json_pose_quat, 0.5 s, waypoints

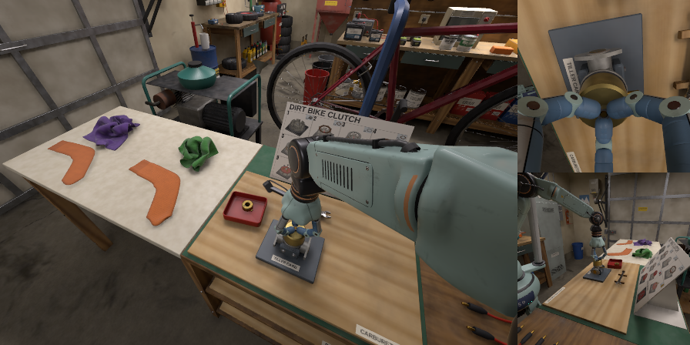R 335 371 123, 1 1 -100, 90 -43 0, 8, tips 0 -12 132, 11 6 132, -10 6 132. Base. Camera 41 261 615, 57 45 -69, 62 -78 0
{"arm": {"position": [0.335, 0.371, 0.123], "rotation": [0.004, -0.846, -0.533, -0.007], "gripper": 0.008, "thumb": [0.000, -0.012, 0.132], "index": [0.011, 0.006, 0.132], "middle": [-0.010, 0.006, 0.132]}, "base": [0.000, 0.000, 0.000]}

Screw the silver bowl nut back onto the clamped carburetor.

{"arm": {"position": [0.334, 0.372, 0.122], "rotation": [0.007, -0.999, -0.048, -0.001], "gripper": 0.000, "thumb": [0.000, -0.008, 0.130], "index": [0.005, 0.003, 0.128], "middle": [-0.004, 0.001, 0.128]}}
